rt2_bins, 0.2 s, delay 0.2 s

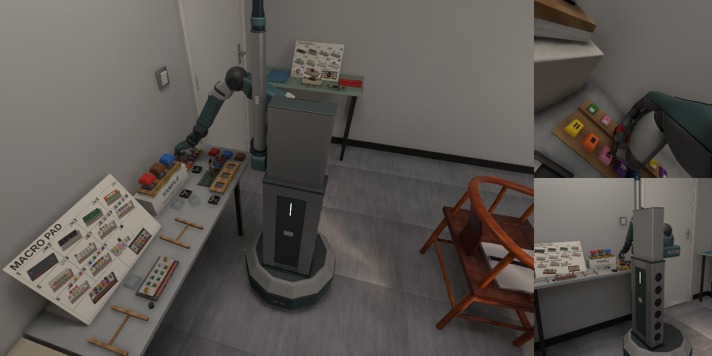R 41 645 767, 2 6 -100, -4 100 6, 3, tips 18 33 107, 18 59 108, 6 44 70. Base. Camera -1000 -128 1691, 73 21 -65, 28 -96 1

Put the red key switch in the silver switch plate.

0 128 128 138 128 128 128 255 128 129 127 128 128 128 128 128 127 128 128 128
